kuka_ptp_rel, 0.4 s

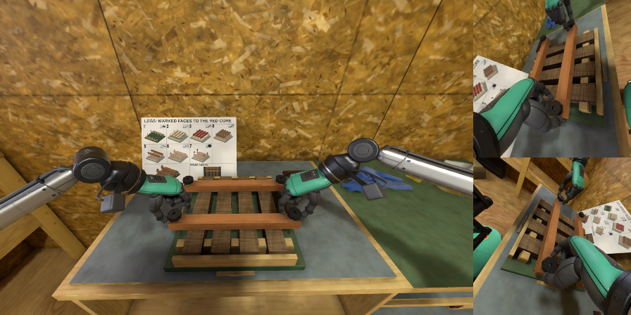R joints 85 67 -78 113 109 -64 -39, 428 -161 514, 0 -1 -100, 17 98 -1, 23, tips 15 22 125, 15 78 125, 6 43 74, -10 40 66, -22 40 59. L joints 43 64 -33 125 82 -71 -6, 424 170 514, 0 0 -100, -58 81 0, 25, tips 16 -21 125, 15 -79 126, 6 -43 74, -10 -40 66, -22 -39 59. Torso joints 272. Base. Head 0 26. Camera 135 0 869, 85 0 -52, 0 -100 0

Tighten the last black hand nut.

R: PTP_REL {A1 0.86, A2 5.32, A3 -1.75, A4 11.50, A5 -21.86, A6 7.80, A7 40.49}
R: GRIP(0.9)
R: SET_thumb({thumb_x 3.7, thumb_y 31.3, thumb_z -12.4})
R: SET_index({index_x 4.1, index_y -30.3, index_z -10.3})
R: SET_middle({middle_x 0.1, middle_y 0.0, middle_z -5.0})
R: SET_ring({ring_x 0.0, ring_y 0.0, ring_z -4.8})
R: SET_little({little_x 0.5, little_y 0.0, little_z -2.7})
L: PTP_REL {A1 4.89, A2 -7.28, A3 -1.59, A4 -11.52, A5 14.39, A6 -11.14, A7 -32.87}
L: GRIP(1.2)
L: SET_thumb({thumb_x 3.3, thumb_y -31.9, thumb_z -12.0})
L: SET_index({index_x 4.3, index_y 32.3, index_z -10.1})
L: SET_middle({middle_x -0.1, middle_y 0.8, middle_z -4.5})
L: SET_ring({ring_x 0.0, ring_y -0.3, ring_z -4.1})
L: SET_little({little_x 0.4, little_y -0.1, little_z -3.7})
SET_base({forward -0.3, left 0.1, turn_left 0.02})
